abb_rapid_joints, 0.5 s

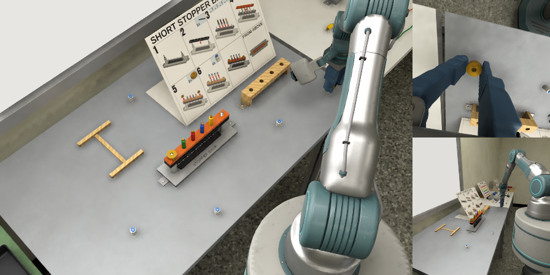R joints 53 56 87 0 37 -54, 401 -500 51, 0 -1 -100, -2 100 -1, 26. Torso joints 276. Camera -98 416 1187, 43 -36 -82, -64 -77 0
MoveAbsJ [53.4,56.0,86.8,0.0,36.6,-54.3], vmax, fine, tool0;
g_MoveTo 25.8;
Set_torso [275.8];

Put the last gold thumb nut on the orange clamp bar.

MoveAbsJ [43.3,46.4,101.8,-0.4,31.8,-91.7], vmax, fine, tool0;
g_MoveTo 0.3;
